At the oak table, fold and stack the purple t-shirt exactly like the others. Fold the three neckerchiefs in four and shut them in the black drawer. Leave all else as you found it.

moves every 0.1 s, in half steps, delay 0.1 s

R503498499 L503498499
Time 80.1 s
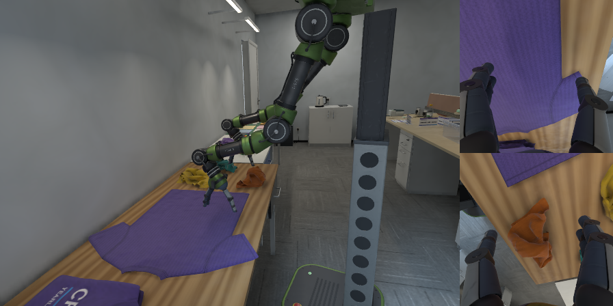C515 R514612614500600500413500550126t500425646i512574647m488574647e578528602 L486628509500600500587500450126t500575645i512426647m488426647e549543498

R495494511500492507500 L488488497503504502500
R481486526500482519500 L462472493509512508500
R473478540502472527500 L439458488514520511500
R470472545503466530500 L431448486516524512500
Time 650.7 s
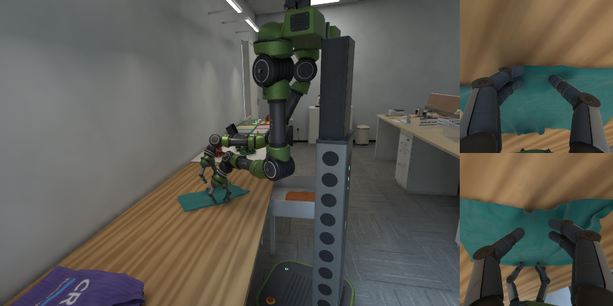C515 R464635606503600496582500557038t500472645i512527647m488527647e562573605 L482649567497600506404499471039t500529645i512473647m488473646e550582498

hold
hold
Li500497501
hold
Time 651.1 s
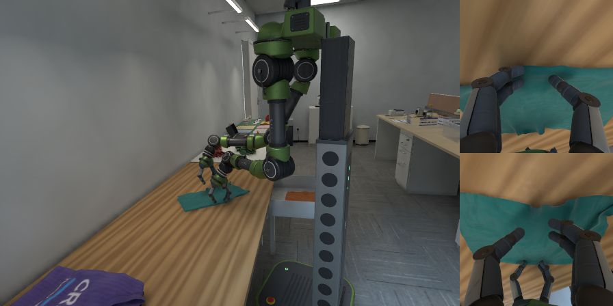C515 R463635605502600495582501558038t500472645i512527647m488527647e562573604 L482649567497600506404499471039t500529645i512473646m488473646e550582498

R502508497
R503522495500498500500 Li500497502
R507536493502496501500
R508542491502496501500
R509546489502496501500
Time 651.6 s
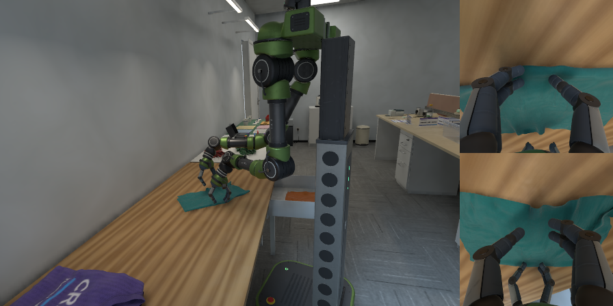C515 R464639604502600496581501559038t500472645i512527647m488527647e562573604 L482649567497600506404499471038t500529645i512473647m488473646e550582498

R507546488502496501500
R507538493
R505522496
hold
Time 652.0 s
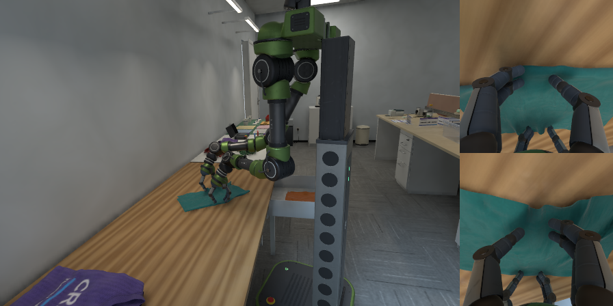C515 R465647603502600497580500560038t500472645i512527647m488527647e562573604 L482649567497600506404499471038t500529645i512473647m488473646e550582498

hold
Li500496501
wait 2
R501502498
R501506498
R501510498
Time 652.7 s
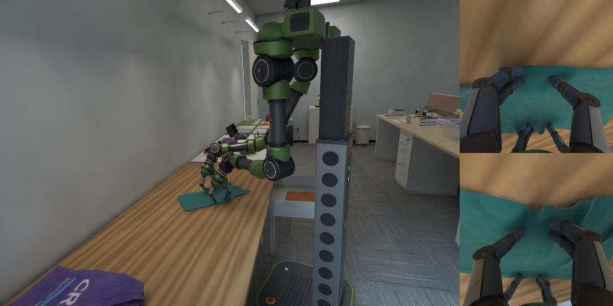C515 R465648603502600497580500560038t500472645i512527647m488527647e562573603 L482649567497600506404499471039t500529645i512473647m488473646e550582498

R502510501
R502510501
R502510501
R503510499 Li500497500
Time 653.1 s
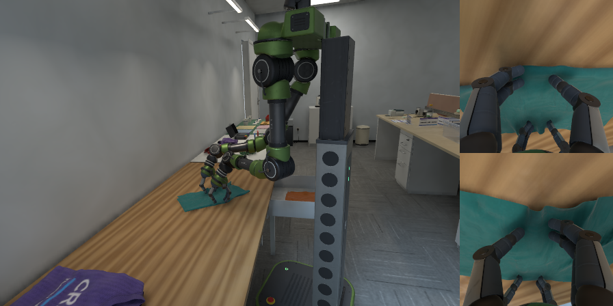C515 R465649603502600497580500560037t500472645i512527646m488527647e561573604 L482649567497600506404499471038t500529645i512473647m488473646e550582498

L501506498
Ri500501501
Li500497501
hold
Li500497502
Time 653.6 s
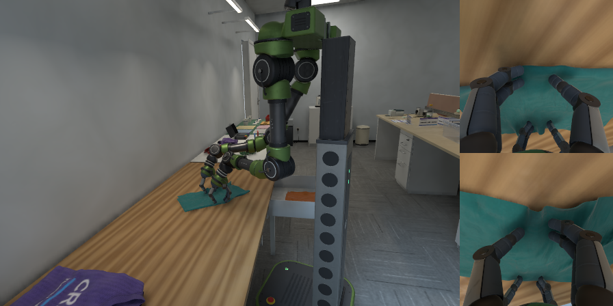C515 R465649603502600497580500560037t500472645i512527646m488527647e561573604 L482649566497600506404499471039t500529645i512472646m488473646e549582498

hold
Rt500499501 Li500498502
hold
Rt500504500i500496501m500495500 Lt500495500i500504501m500505500
Rt500505500 Li500505500
R503508499t500505500m500495500 L501506498m500505500
Rt500505500i500496501m500495500 Lt500496500i500505500m500505500
R503506499t500505500i500496501m500495500 Lt500496500m500505500
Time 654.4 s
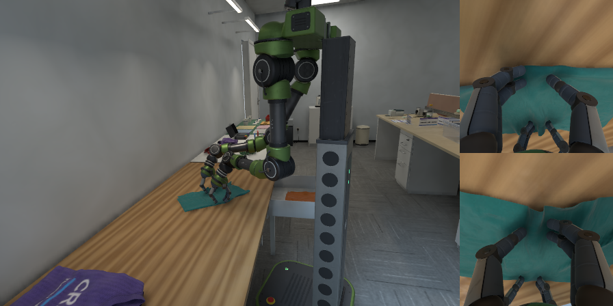C515 R465649603502600497580500560029t500477646i512524646m488523647e561573604 L482649567498600506404499471030t500524645i512476646m488478646e549582498

Rt500505500i500496501m500494500 Lt500496500i500504500m500505500
Rt500505500i500496500m500494500 Lt500496500i500504501m500505500
R506508499t500505500i500495500m500494500 Lt500496500m500505500
Rt500505500m500494500 L504506498t500495500i500503501m500505500
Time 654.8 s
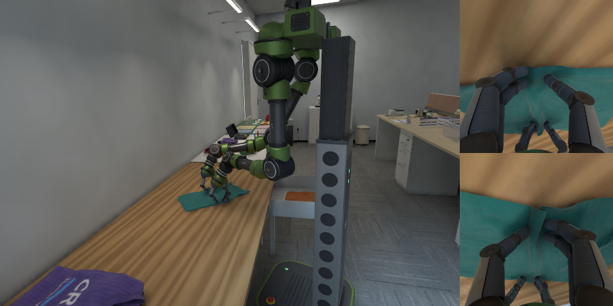C515 R465649603502600497580500560018t500482646i512519646m488516647e561573604 L482649567497600506404499471020t500520645i512480646m488484647e549582498

Rt500505500i500496501m500494500 Lt500495500i500504500m500505500
Rt500505500i500496501m500494500 Lt500495500m500505500
Rt500505500i500496501m500494500 Lt500495500i500503501m500505500
Rt500506499i500496500m500493499 Lt500495500i500503501m500505500
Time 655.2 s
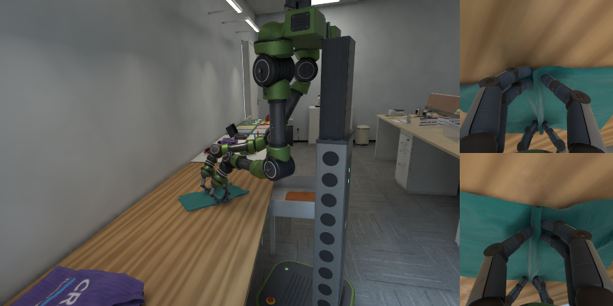C515 R465649602501600497580501560008t500487646i512514646m488511647e561573604 L482649567497600506404499471011t500514645i512484646m488489647e549582498

Rt500501499i500495500m500493499 L502508497t500495500i500503501m500505500
Ri500495500m500493499 Lt500495500i500504501m500506500
Rm500498499 Lt500494500i500504501m500506500
Rt500501500i500496500 L502506497i500504500m500506499
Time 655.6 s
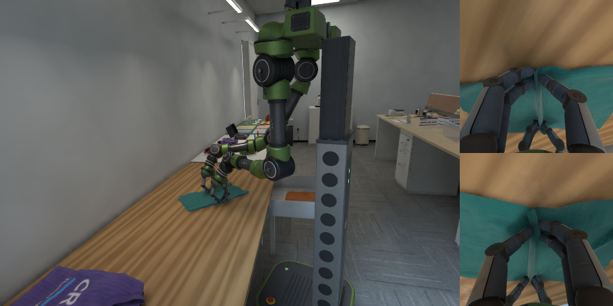C515 R465649603502600497580501560004t500487646i512509646m488507647e561573604 L482649567497600506404499471002t500510646i512488646m488494647e549582498

Rt500501500i500496500 Lt500499499i500505500m500506499
Rt500505498i500498499m500495498 Lt500499499i500505500m500503499
Rt500513494i500492496m500488495 Li500506500
Rt500521489i500486493m500482492 Li500505500
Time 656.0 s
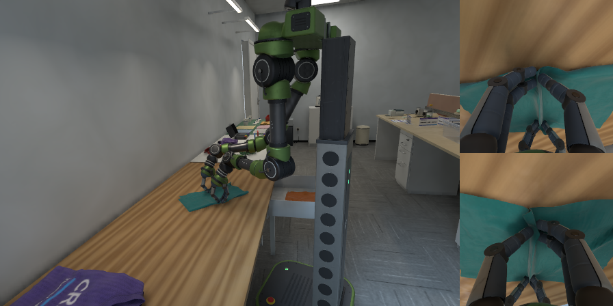C515 R465649602501600497580501560001t500488645i512507645m488505646e561573604 L482649567497600506404499471000t500511646i512492647m488495648e549582498

Rt500522489i500485493m500482491 Lt500494497i500503498m500506497
Lt500485493i500509495m500513494
R502506501 L502506497t500477488i500515492m500519490
R502508501 Lt500475486i500517491m500521489
hold
hold
L502506497t500476487i500517492
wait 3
L502508497
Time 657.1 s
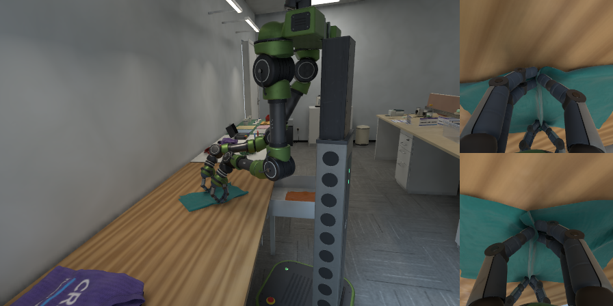C515 R465649602501600497580501560000t500489644i512506645m488504646e561573604 L482649567497600507404499471000t500510645i512494646m488495647e549582498

hold
L502506497
hold
R503510499
hold
R503508499
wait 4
R503486502 L501484498500500500500
R502464504502500501500 L501462498502502501500
R500444504 L499442502503502502500
R500432504503500502500t500519490 L501434503503502502500
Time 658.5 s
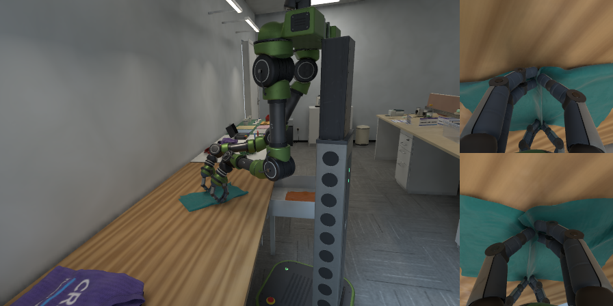C515 R465646603501600497580501560000t500491644i512505645m488504646e563574603 L482646567497600507404499471000t500510645i512494646m488496647e550582497

R501430503 L501432506503502502500
R501434503 L502436504503502502500
R501454503502502501500 L501454503
hold
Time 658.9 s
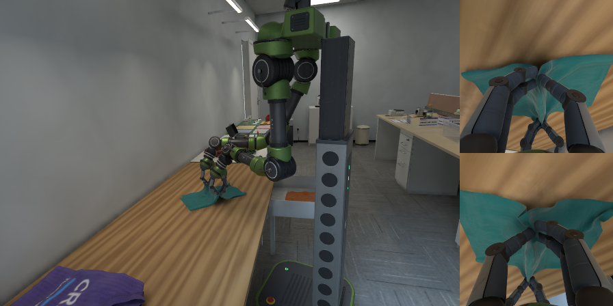C515 R464635604500600499580501560000t500491644i512505645m488504646e564574603 L482635567495599509404498472000t500510645i512494646m488496647e551582496

hold
hold
hold
hold
R499474502503498499500 L501474503502502504500
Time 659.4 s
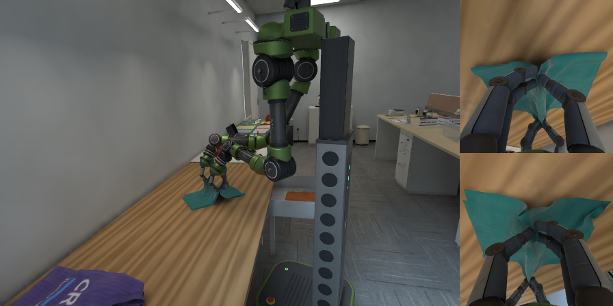C515 R464633604500600499580500560000t500491644i512505645m488504646e564574603 L481633568495599509404498472000t500510645i512494646m488496647e551582497

R498448503 L499450506504502505500
R497430505 L497432508504502505500
R500428504502500501500 L499430506505502503500
R500430504 L500432504503502502500
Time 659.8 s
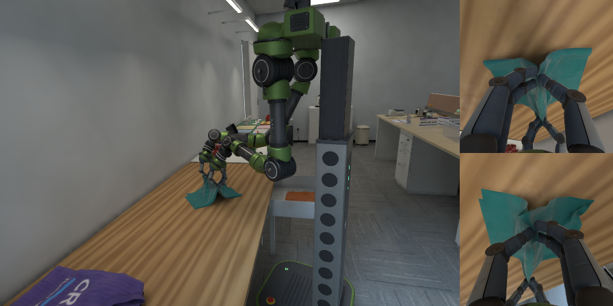C515 R464624604500600500580500560000t500491644i512505645m488504646e563574603 L481624569493599512404496473000t500510645i512494646m488496647e551582497

R500432504503502502500 L500432504503502502500
R498432503 L500434504503502502500
R498432503503500502500 L500434504503502502500
R498432503 L500434504503504502500
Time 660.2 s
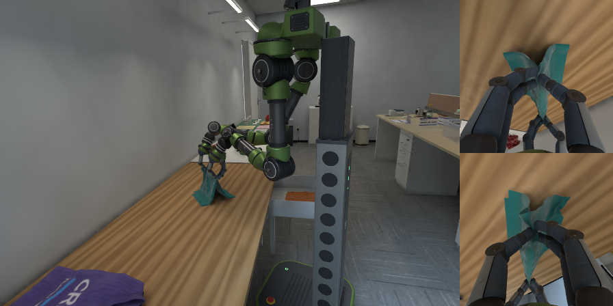C515 R463612605499600502580500560000t500491644i512505645m488504646e562573603 L480612570492599514403496475000t500510645i512494646m488496647e549582498

R500432504503500502500 L500432504503502502500
R500434504 L500432504503502502500
R500432504 L500432504505502503500
R500432504503500499500 L500434504
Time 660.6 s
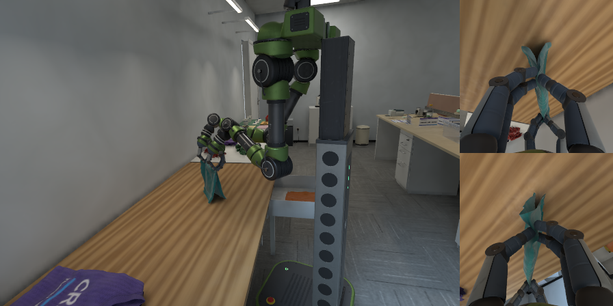C515 R463601606498600503580499560000t500491644i512505645m488504646e559572604 L480601570491598517403495476000t500510645i512494646m488496647e547582501

R500436504 L500438504503502502500
R501456503502502501500 L501456503
L502476501
R502492501
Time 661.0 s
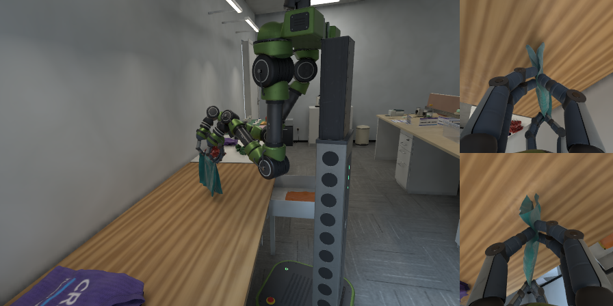C515 R462593607498600504581499559000t500491644i512505645m488504646e557571604 L479593571490598518403494476000t500510645i512494646m488496647e545582504

hold
hold
hold
hold
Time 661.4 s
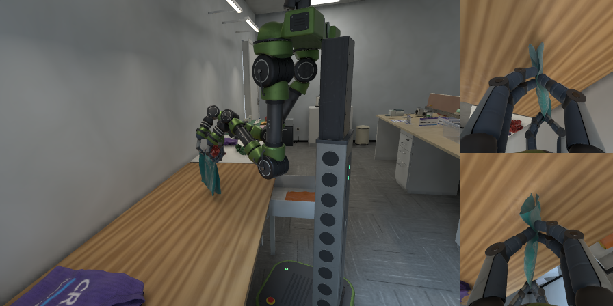C515 R462592607498600504581499559000t500491644i512505645m488504646e557571604 L479592571490598518403494476000t500510645i512494646m488496647e545582504

R503498499
hold
hold
hold
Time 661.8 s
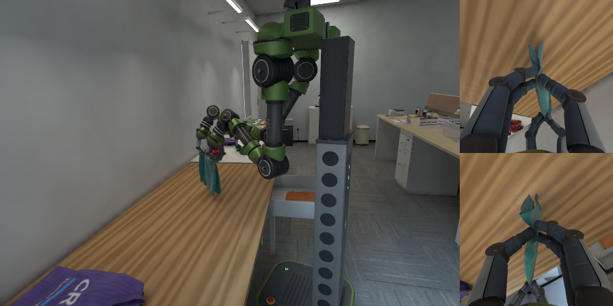C515 R462592607498600504581499559000t500491644i512505645m488504646e557571604 L479592571490598518403494476000t500510645i512494646m488496647e545582504

hold
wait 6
B498499498
B493495492
B484490483
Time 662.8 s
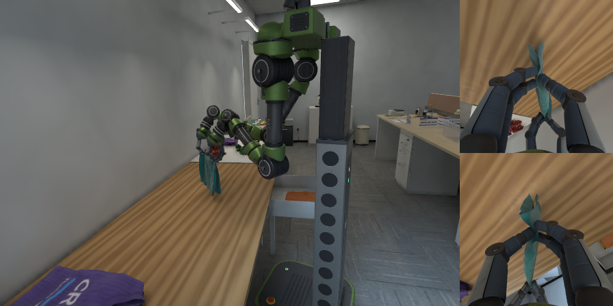C515 R464593608498600505581499558000t500491644i512505645m488504646e559571604 L480593572490598518403495477000t500510645i512494646m488496647e546582505

B474485474
B465480465
B457475457
L507496500501500503500 B451472451
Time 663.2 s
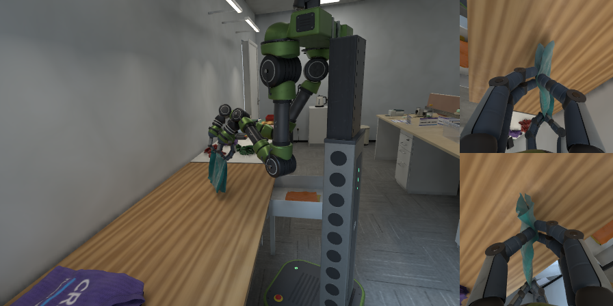C515 R488592620498600505587499550000t500491644i512505645m488504646e582571607 L501592583492598519401495487000t500510645i512494646m488496647e559582509

B447470447
B444468443
B441467440
B441467440
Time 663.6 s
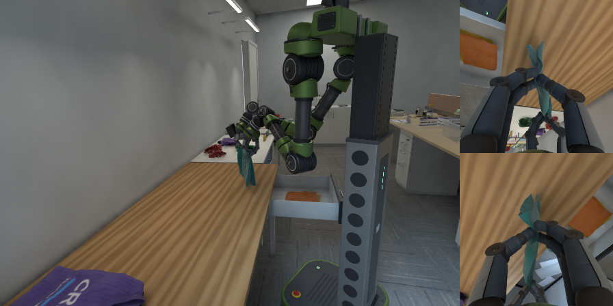C515 R531592636499600505594499534000t500491644i512505645m488504646e621571607 L537592597495598521400494504000t500508645i512496645m488497647e582582514

B442468442
B445469445
B449472448
B456475454
